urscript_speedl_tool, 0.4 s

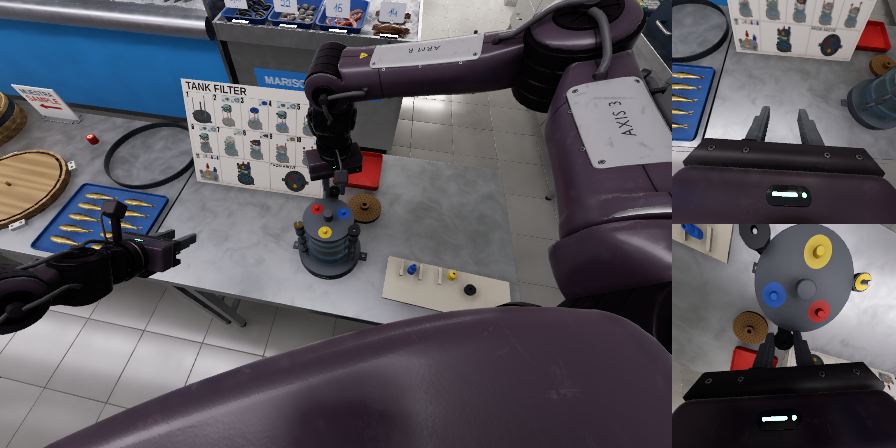R -3 525 416, 0 100 0, -97 0 -24, 25. L -334 527 289, 14 70 70, 98 -1 -19, 40. Base. Head -17 58. Camera 713, 0 85 52, 100 0 0

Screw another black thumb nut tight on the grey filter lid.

speedl(in_tool([0.000, 0.001, -0.001, 0.00, 0.00, -0.03]), a=5) # right
rq_move(161) # right
speedl(in_tool([0.000, 0.000, 0.000, 0.00, 0.00, 0.00]), a=5) # left
rq_move(162) # left
set_base([0.000, 0.000, 0.000])
set_head([0.00, 0.00])
